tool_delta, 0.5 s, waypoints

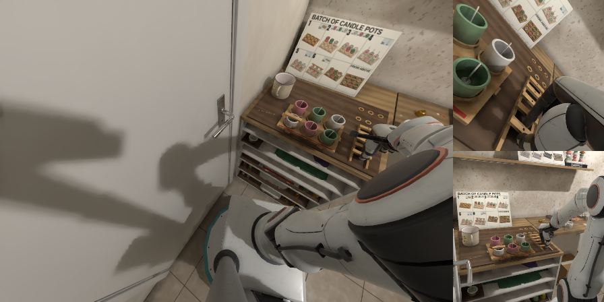R 572 541 314, 21 98 -8, 56 -6 82, 3, tips 21 49 177, 22 84 179, 9 62 106, -14 57 94, -30 55 85. Camera 578, 0 86 51, 100 0 0

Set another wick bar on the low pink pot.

R500500495500500500497t500507498i501493498m500499491r500500493l501501493
